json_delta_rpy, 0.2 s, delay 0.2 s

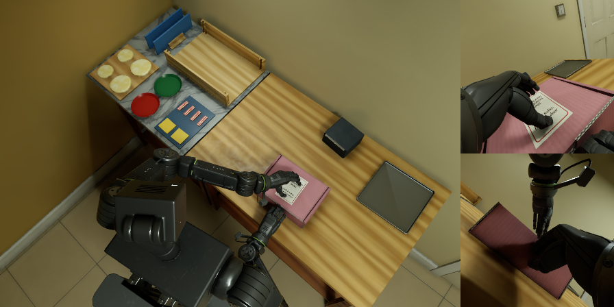R 394 -135 46, 79 -6 -62, 61 -4 79, 14, tips 13 26 105, 17 52 105, 3 52 105, -10 53 102, -24 55 92. L 485 -152 103, 15 -51 -85, -84 39 -38, 56, tips 13 -5 105, 18 -74 105, 3 -73 105, -10 -74 103, -23 -74 92. Base. Camera 11 -268 1382, 34 28 -90, 51 -86 -7

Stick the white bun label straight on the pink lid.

{"right": {"grip": 0.19, "middle": {"middle_x": 0.1, "middle_y": 1.0, "middle_z": -0.2}}, "left": {"grip": 0.81, "thumb": {"thumb_x": -0.3, "thumb_y": -2.4, "thumb_z": 0.4}}}
